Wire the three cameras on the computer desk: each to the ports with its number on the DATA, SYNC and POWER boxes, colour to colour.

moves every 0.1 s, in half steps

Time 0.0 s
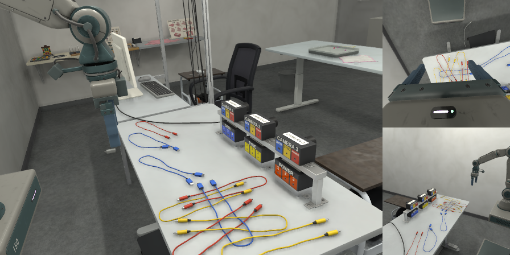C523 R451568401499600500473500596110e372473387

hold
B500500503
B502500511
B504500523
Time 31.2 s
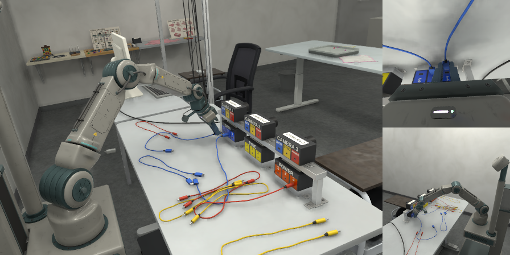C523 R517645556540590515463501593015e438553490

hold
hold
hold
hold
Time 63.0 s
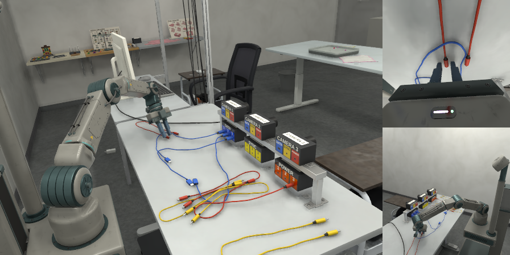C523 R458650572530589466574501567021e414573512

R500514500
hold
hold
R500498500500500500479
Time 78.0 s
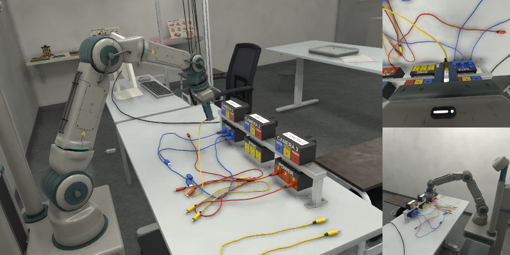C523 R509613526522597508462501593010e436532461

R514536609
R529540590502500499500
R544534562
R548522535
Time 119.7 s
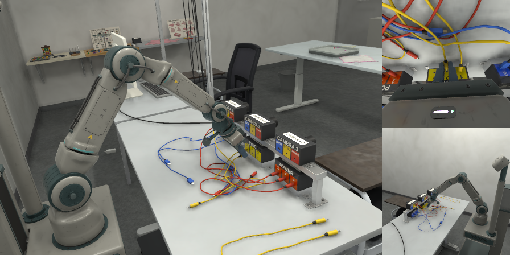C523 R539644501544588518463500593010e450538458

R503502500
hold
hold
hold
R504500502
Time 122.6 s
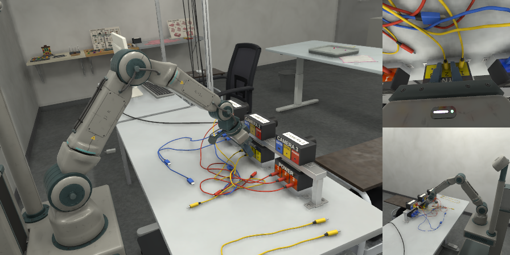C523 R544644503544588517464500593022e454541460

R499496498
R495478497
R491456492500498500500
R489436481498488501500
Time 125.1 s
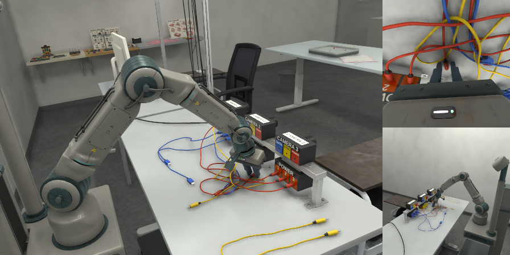C523 R543653479525592530423500564022e466544431

hold
R500502500
R500502500498500501479
hold
R502502499500500500500
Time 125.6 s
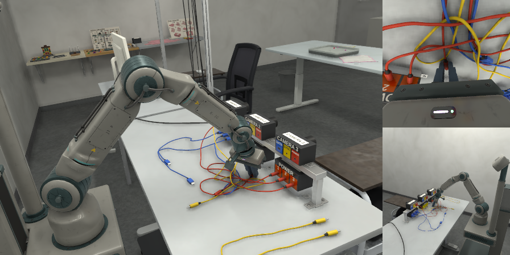C523 R543653479525592530423500564010e466544432

hold
hold
hold
R502478499
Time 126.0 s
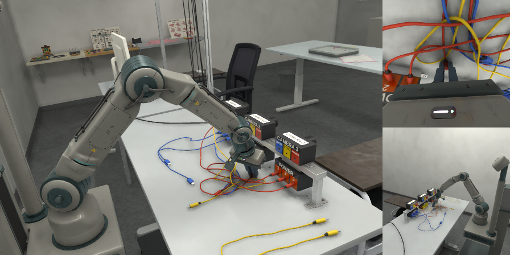C523 R543653479525592530423500564009e466544431

R503454495500504500500
R509422482500516500500
R516404466500532500500
R526400444498552501500
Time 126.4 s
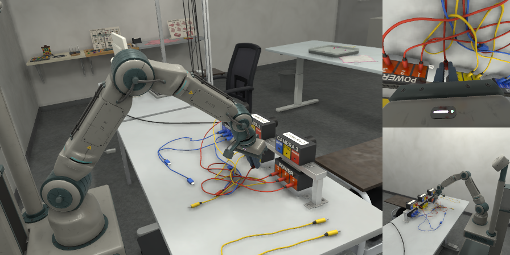C523 R545639476528592527431500572009e459538432

R536408425498564501500
R546422412498554501500
R551432405500534500500
R547446407500516500500
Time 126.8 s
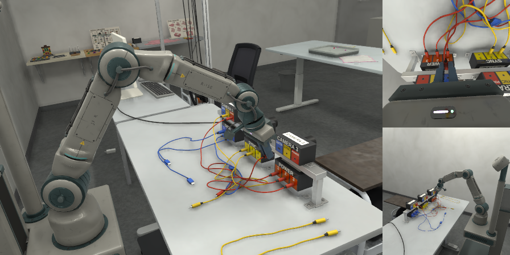C523 R553622459535593515461500592009e453534433

R542462420
R530488443
R520512465
R510520487
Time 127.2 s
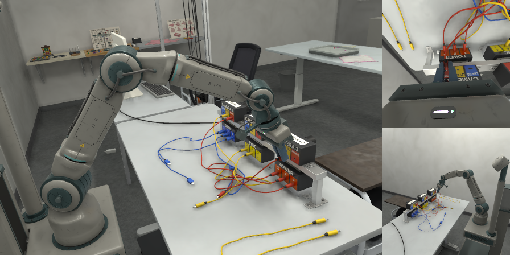C523 R560619446535593514463500593009e456536428

R505516496
R503510500
R504504502
hold
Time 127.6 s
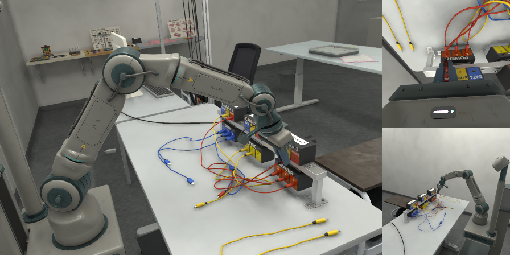C523 R561621446535593514463500593009e458537428

hold
hold
R507502502
R515502506
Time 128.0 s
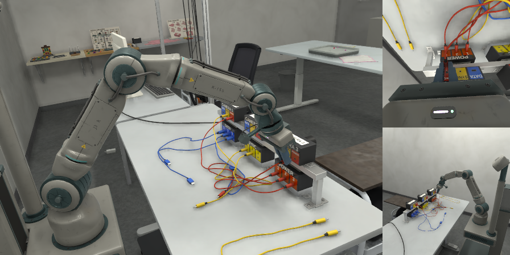C523 R562621446535593514463500593009e458537428

R516502507
R512500505
R510500505
R511500504
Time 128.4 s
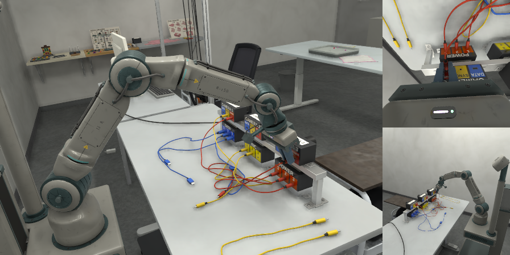C523 R564622447535593514463500593009e461539429

R511498504
R512498505
R516500507
R518500509
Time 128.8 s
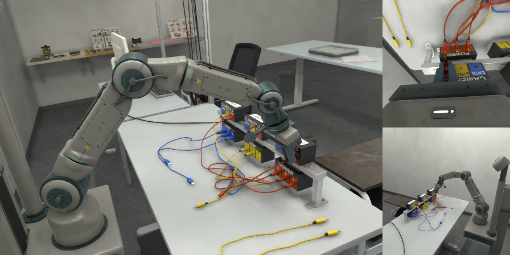C523 R566621448534593514463500593009e462540429

R521500509
R518500509
R519500507
hold
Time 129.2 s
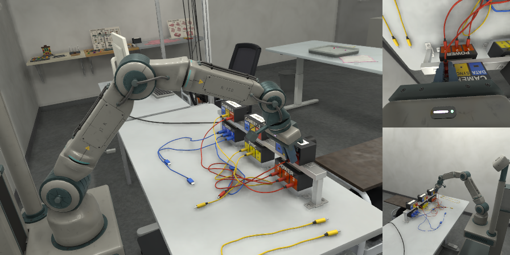C523 R567621448533594513463500593009e464542430

hold
R512500505
R507500502
R501500502
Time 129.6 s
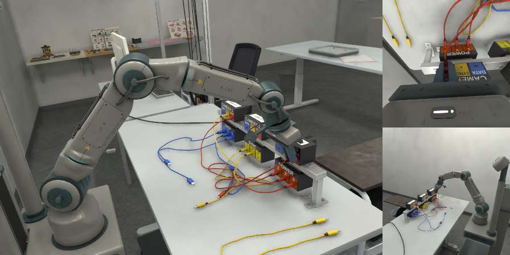C523 R567621448534593514463500593009e463541430

R497500500
R497500500
hold
hold
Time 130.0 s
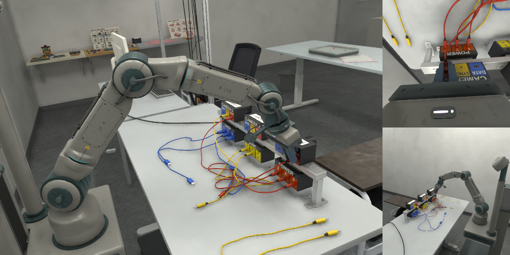C523 R567621448535592514463500593009e462540429

R496500498501500502512
hold
hold
hold
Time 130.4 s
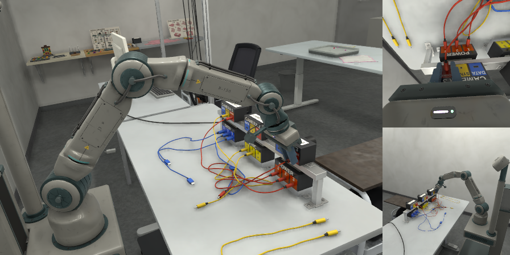C523 R566621447535593514463499593021e462540429

R500488497
R495468491
R498462476
R506476451
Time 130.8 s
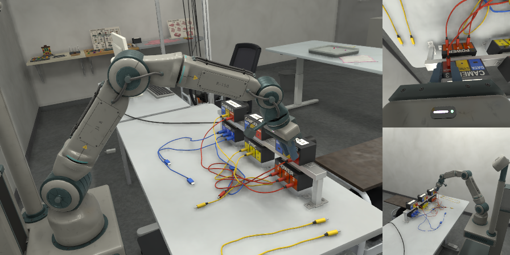C523 R566616444535593514463500593021e460539428

R519508424500504500500
R530536402500512500500
R537556392500522497500
R544564387500528497500
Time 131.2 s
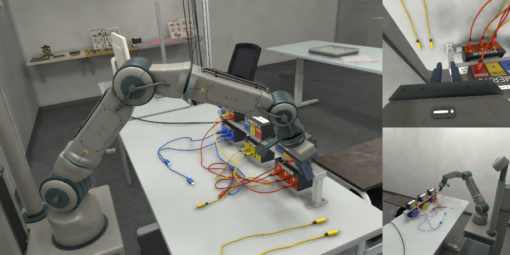C523 R572624424537592511473500596021e465542421

R546564390500526497500
R547564395500520497500
R540566414500512497500
R526564444
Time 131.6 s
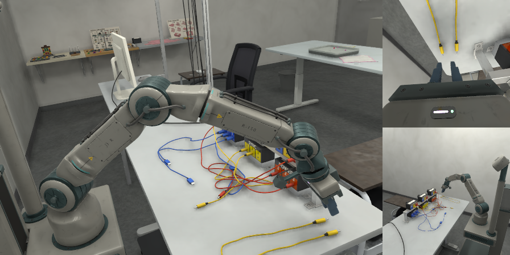C523 R580637405539592506485499599021e474553414

R513552476
R505532493
R500516500
hold
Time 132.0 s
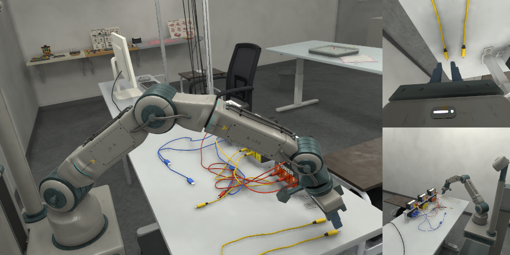C523 R581643403539592506485500599021e477557412

R500502500
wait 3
R498516501500492500500
R498534501500486500500
R500546500500488500500
